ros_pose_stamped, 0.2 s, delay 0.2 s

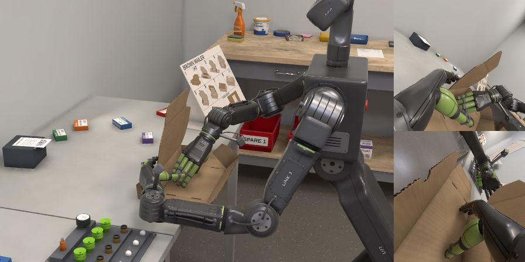R 458 7 865, 40 0 -92, 9 99 4, 96, tips 15 -13 123, 21 102 125, 4 106 126, -13 107 122, -28 104 102. L 482 159 965, -34 -94 -8, -92 35 -16, 96, tips 15 12 123, 21 -99 126, 4 -106 125, -12 -107 122, -28 -105 102. Base. Camera -28 1659 1704, 25 -90 -36, -96 -27 1
right_pose: {position: {x: 0.4579, y: 0.0068, z: 0.8652}, orientation: {x: 0.049, y: 0.978, z: 0.009, w: 0.204}}
right_gripper: {position: 0.0960}
right_thumb: {thumb_x: 0.0149, thumb_y: -0.0126, thumb_z: 0.1228}
right_index: {index_x: 0.0209, index_y: 0.1018, index_z: 0.1251}
right_middle: {middle_x: 0.0041, middle_y: 0.1060, middle_z: 0.1255}
right_ring: {ring_x: -0.0126, ring_y: 0.1070, ring_z: 0.1216}
right_little: {little_x: -0.0281, little_y: 0.1043, little_z: 0.1022}
left_pose: {position: {x: 0.4816, y: 0.1591, z: 0.9654}, orientation: {x: 0.371, y: -0.633, z: 0.434, w: 0.523}}
left_gripper: {position: 0.0960}
left_thumb: {thumb_x: 0.0147, thumb_y: 0.0121, thumb_z: 0.1230}
left_index: {index_x: 0.0207, index_y: -0.0988, index_z: 0.1257}
left_middle: {middle_x: 0.0036, middle_y: -0.1064, middle_z: 0.1250}
left_ring: {ring_x: -0.0123, ring_y: -0.1068, ring_z: 0.1219}
left_little: {little_x: -0.0281, little_y: -0.1046, little_z: 0.1021}
base: {forward: 0.0000, left: 0.0000, turn_left: 0.000}

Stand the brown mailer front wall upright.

right_pose: {position: {x: 0.4571, y: 0.0032, z: 0.8501}, orientation: {x: 0.051, y: 0.979, z: 0.002, w: 0.197}}
right_gripper: {position: 0.0863}
right_thumb: {thumb_x: 0.0232, thumb_y: -0.0010, thumb_z: 0.1260}
right_index: {index_x: 0.0229, index_y: 0.0916, index_z: 0.1275}
right_middle: {middle_x: 0.0041, middle_y: 0.1062, middle_z: 0.1255}
right_ring: {ring_x: -0.0123, ring_y: 0.1073, ring_z: 0.1220}
right_little: {little_x: -0.0280, little_y: 0.1046, little_z: 0.1023}
left_pose: {position: {x: 0.4913, y: 0.1731, z: 0.9773}, orientation: {x: 0.444, y: -0.554, z: 0.419, w: 0.566}}
left_gripper: {position: 0.0957}
left_thumb: {thumb_x: 0.0150, thumb_y: 0.0121, thumb_z: 0.1229}
left_index: {index_x: 0.0207, index_y: -0.1056, index_z: 0.1242}
left_ring: {ring_x: -0.0123, ring_y: -0.1063, ring_z: 0.1218}
left_little: {little_x: -0.0280, little_y: -0.1047, little_z: 0.1022}
